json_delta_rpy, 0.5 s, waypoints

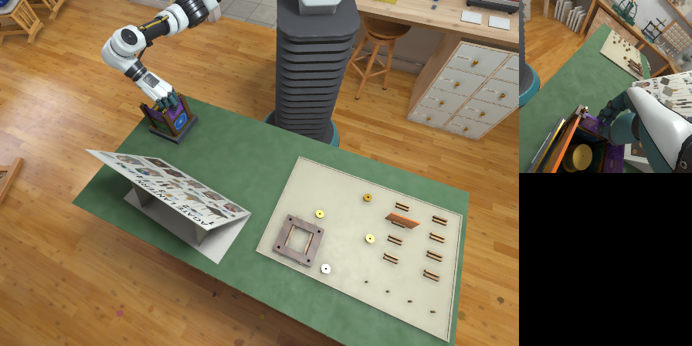R 422 -546 143, -1 8 -100, 49 87 6, 0, tips 14 38 125, 24 53 126, 6 54 125, -10 43 56, -22 42 50. Base. Camera 1063 -200 823, -47 -4 -88, -1 100 -4

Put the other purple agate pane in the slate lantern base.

{"arm": {"position": {"x": 0.0, "y": 0.0, "z": -0.4}, "grip": 0.15, "thumb": {"thumb_x": 0.6, "thumb_y": -7.5, "thumb_z": 0.3}, "index": {"index_x": 0.2, "index_y": 12.0, "index_z": 1.4}, "middle": {"middle_x": 0.1, "middle_y": 7.9, "middle_z": 0.3}, "ring": {"ring_x": 0.0, "ring_y": -1.0, "ring_z": 2.0}, "little": {"little_x": 0.7, "little_y": -0.8, "little_z": 0.4}}}
